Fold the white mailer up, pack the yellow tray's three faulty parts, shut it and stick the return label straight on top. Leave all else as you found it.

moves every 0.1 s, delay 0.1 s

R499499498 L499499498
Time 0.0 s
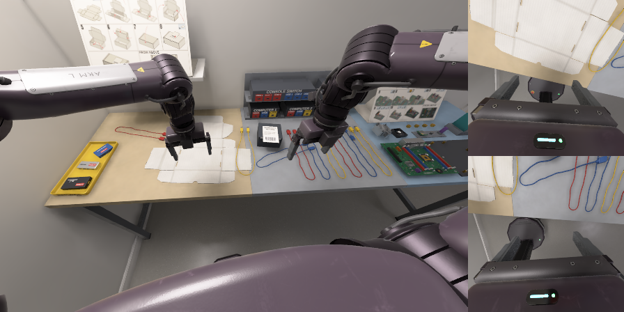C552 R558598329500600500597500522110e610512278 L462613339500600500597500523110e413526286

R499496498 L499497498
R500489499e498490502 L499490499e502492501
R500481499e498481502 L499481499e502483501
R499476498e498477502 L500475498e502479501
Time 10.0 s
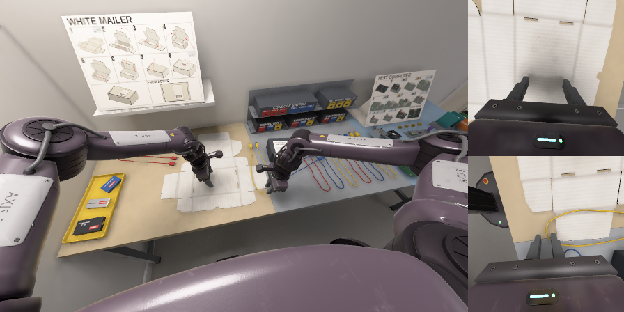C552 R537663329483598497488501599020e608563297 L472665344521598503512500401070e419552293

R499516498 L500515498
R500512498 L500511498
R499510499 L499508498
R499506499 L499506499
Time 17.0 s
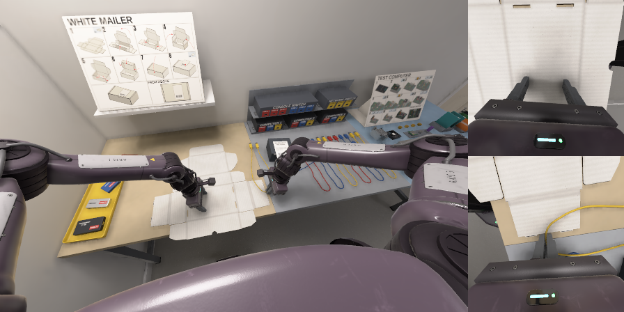C552 R539671331482598498488500599003e607566298 L466671319521598502507501400069e402556285

R499498499 L501487492501501500500
R500489499 L504478487505500500500
R500479499500502500500 L505476476507500501497
R494471498499507500500 L506478467510500502500e489487492
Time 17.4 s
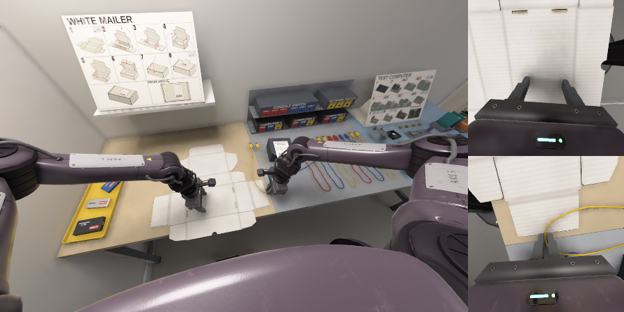C552 R539669330482598498488500599014e608565297 L467666315520598505507503400066e400553282

R485470498497513501500 L507481463512499502497e491491494
R471480499494524502500 L508490462515496502500e495503496
R457492498491534503500 L507499463518494502497e497521497
R450498497490538503500 L507503467518493501500e499532498
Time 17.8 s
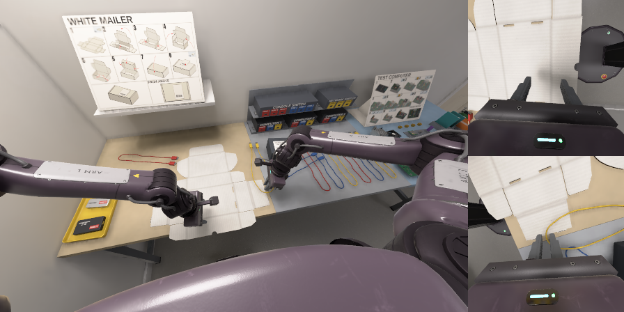C552 R532658331480598498510504599014e607563299 L470658300517596523509522403060e395550280

R450499497490539503500 L506504474515494500497e503530499
R451503495489539503500 L504502484509496500500
R452508494488538503500 L501500494504499500497
R452509494488537502500 L500499499501500500500
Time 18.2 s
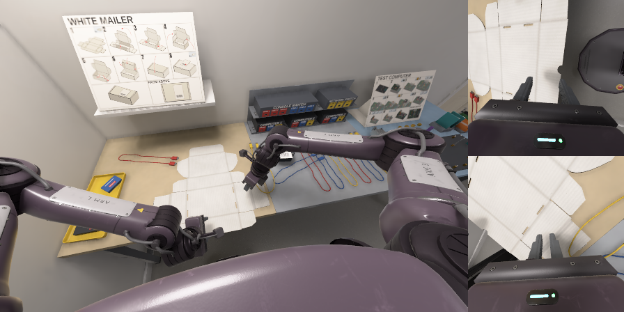C552 R511658329474596495562521576014e596569307 L474660289513589544517542411054e397562279

R454508494488536502500e469519511 L499500500500500500497
R461507494490531502500e475515507
R471505495492524502500
R485503497495513501500 L501499499
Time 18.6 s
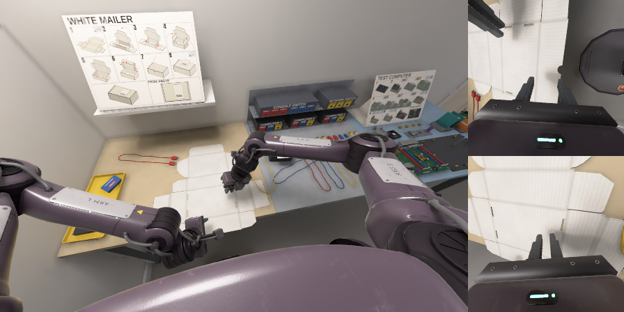C552 R491662327468595494590532529014e583577311 L474660289513588545517543411048e397562279

R496500499
R500499499
L501500499500500501497
L500500499
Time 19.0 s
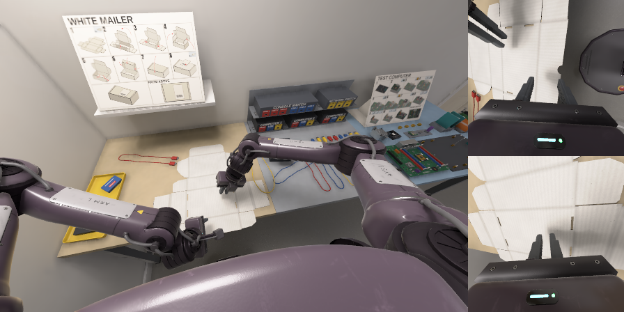C552 R487663326467594493592534517014e580580312 L474660289513588545517543411048e397562279

L500499499500500500500
hold
hold
L500500499
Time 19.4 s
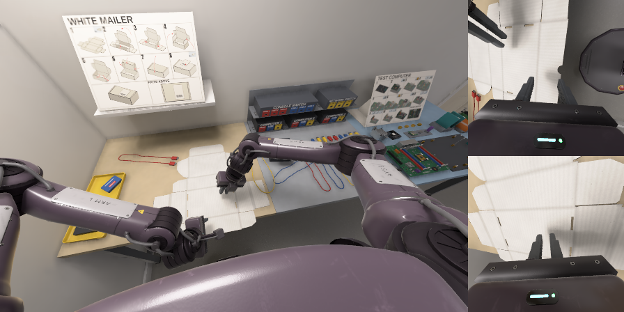C552 R487663326466594494592534517014e580580312 L474659289513589545517542411048e397562279

R501500498
hold
R501500498
hold
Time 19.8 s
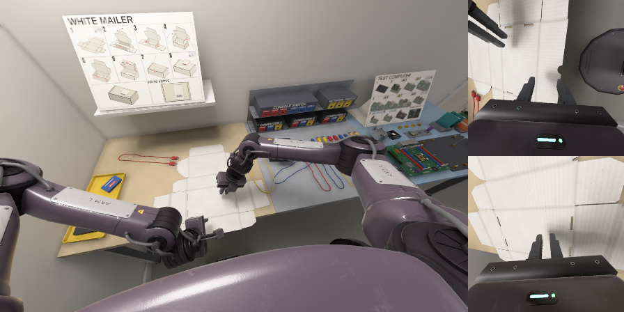C552 R487663326466594494592534518014e580580312 L474660289513589545517543411045e397562279

hold
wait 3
R500507498500500500497 L500513498
R500515497 L500526497e499514496
R500518497 L500528498e497519492
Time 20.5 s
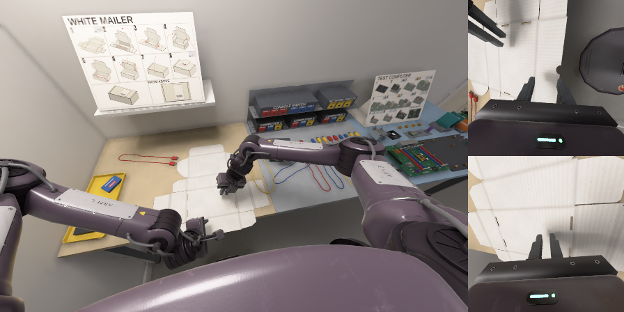C552 R487665326467594493592534517014e580580312 L473664289513589545516542411045e397563280

R499516499 L500523499e498515494
R500514499 L499513499e500508497
R501511499501500500497 Le499502498
R501510499 L500498504
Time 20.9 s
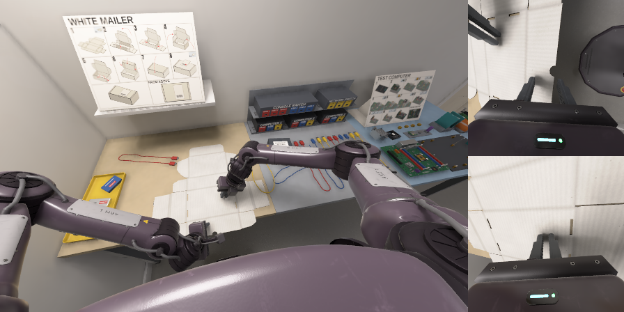C552 R487671326467594494592534518006e579583311 L473672289513589545517543411045e396570278

R499509499500500500497 L499494510499500499500e491501491
R499509499499500500500 L498487511497500499500e484503485
L497480510495500498500e485498486
L498479513493500497500
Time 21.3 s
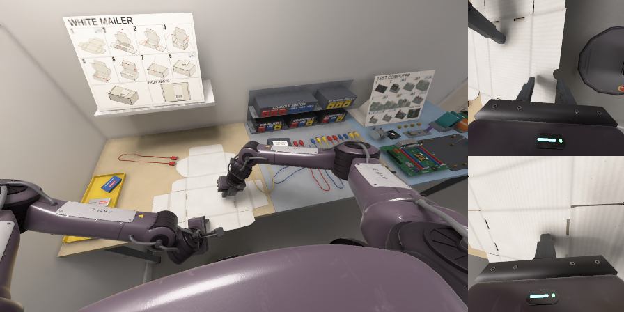C552 R487671327466594494592534518000e578583312 L473668292514590541516539409046e392571274

L499482516491500496500
L500486517490500496500
R501508495 L499490516489499496500
L499495513489499496500
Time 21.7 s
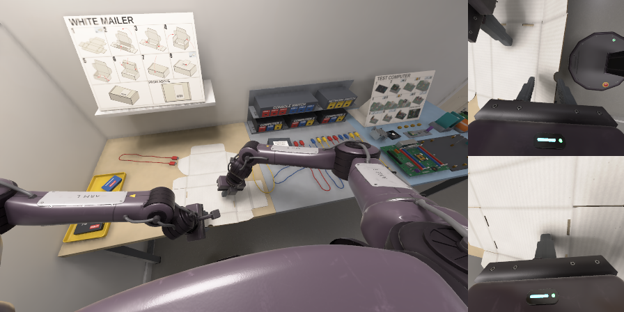C552 R487671327466594495592535517000e579583312 L472662296519595526517523404046e389566272

L498498512489499496500
L497500512489499497500
L497500511490499497500
L497500508494499498500
